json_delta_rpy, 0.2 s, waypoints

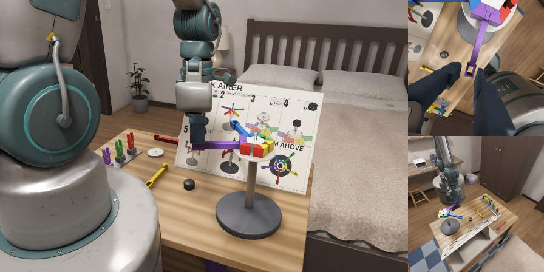R 345 2 230, -7 -7 -100, -79 -60 10, 31. Camera -121 -410 543, 69 58 -44, 65 -76 1

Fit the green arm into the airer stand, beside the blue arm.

{"arm": {"position": {"x": -5.4, "y": 14.9, "z": 26.4}, "rotation": {"roll": -0.2, "pitch": 0.3, "yaw": 1.5}, "grip": 0.25}}
